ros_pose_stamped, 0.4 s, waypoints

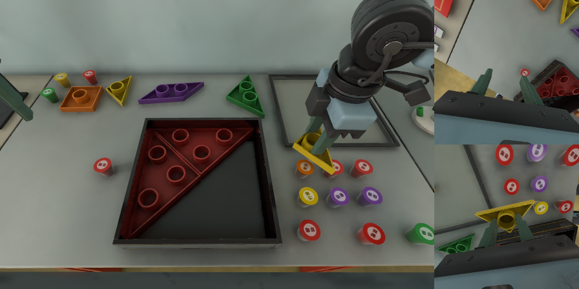R 453 -192 96, 0 0 -100, -100 3 0, 39. L 429 342 178, 0 0 -100, 42 -91 0, 60. Base. Head 0 55. Camera 211 0 419, 58 0 -82, 0 -100 0
right_pose: {position: {x: 0.4528, y: -0.1916, z: 0.0956}, orientation: {x: 0.696, y: -0.718, z: -0.002, w: 0.001}}
right_gripper: {position: 0.0386}
left_pose: {position: {x: 0.4292, y: 0.3416, z: 0.1782}, orientation: {x: 0.977, y: 0.215, z: 0.001, w: 0.000}}
left_gripper: {position: 0.0601}
base: {forward: 0.0000, left: 0.0000, turn_left: 0.000}
head: {pan: 0.002, tilt: 0.958}

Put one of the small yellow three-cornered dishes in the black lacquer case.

right_pose: {position: {x: 0.4743, y: -0.0663, z: 0.0887}, orientation: {x: 0.708, y: -0.706, z: -0.004, w: 0.001}}
right_gripper: {position: 0.0289}
left_pose: {position: {x: 0.4292, y: 0.3416, z: 0.1782}, orientation: {x: 0.977, y: 0.215, z: 0.001, w: 0.001}}
base: {forward: -0.0001, left: 0.0000, turn_left: 0.000}
head: {pan: 0.000, tilt: 0.956}
